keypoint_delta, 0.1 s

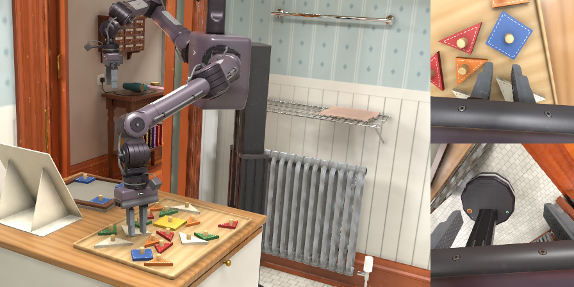R -392 344 2187, 4 100 -2, -36 4 93, 110. L -180 615 1401, 5 100 -7, -79 0 -61, 24. Base. Camera 682, 1 25 97, 100 -5 0

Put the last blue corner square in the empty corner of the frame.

R500500500500499500500500500 L511506475502501500503500498 B500500500
